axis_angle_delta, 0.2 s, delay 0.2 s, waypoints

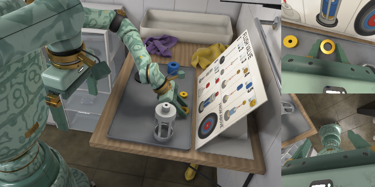R 409 -45 1123, 0 0 -100, 0 -100 0, 110. L 581 346 822, 66 13 -74, 19 -98 0, 43. Base. Camera 683 -359 1503, -28 70 -65, 93 38 0

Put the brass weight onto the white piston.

right position: 0.0 0.0 0.0
left position: -0.1 0.0 0.4; rotation: -0.92 0.11 0.36 0.1; gripper: 3.3
base: 0.0 0.0 0.0
